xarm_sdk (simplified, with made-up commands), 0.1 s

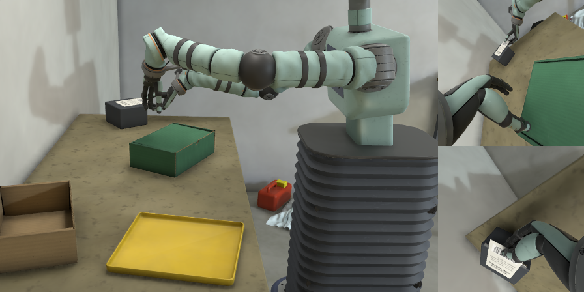R 711 -331 73, 99 16 0, 0 0 -100, 0, tips 13 33 104, 18 43 104, 3 42 106. L 640 86 163, -6 11 -99, -45 89 12, 68, tips 13 1 105, 17 -79 105, 4 -79 106. Base. Camera 495 1439 537, -3 -94 -34, -100 2 4
right.set_servo_cartesian([711.4, -330.9, 73.3, -90.0, -0.2, -81.0])
right.set_gripper_position(0)
right.move_thumb(13.0, 33.4, 104.3)
right.move_index(17.9, 43.3, 104.1)
right.move_middle(3.1, 42.5, 105.6)
left.set_servo_cartesian([640.0, 85.8, 162.9, 173.0, -0.1, -153.2])
left.set_gripper_position(714)
left.move_thumb(12.9, 0.9, 104.6)
left.move_index(17.3, -79.3, 105.3)
left.move_middle(3.8, -79.4, 105.6)
base.move(0.0, 0.0, 0.0)

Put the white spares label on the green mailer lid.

right.set_servo_cartesian([710.6, -331.4, 75.3, -90.0, -0.2, -81.0])
right.set_gripper_position(3)
right.move_thumb(13.9, 40.8, 101.7)
right.move_index(17.7, 41.6, 103.4)
right.move_middle(3.4, 38.9, 103.9)
left.set_servo_cartesian([640.1, 85.5, 162.9, 173.0, 0.0, -153.2])
left.set_gripper_position(720)
left.move_thumb(13.0, 1.5, 104.6)
left.move_middle(3.8, -79.2, 105.6)
base.move(0.0, 0.1, 0.0)
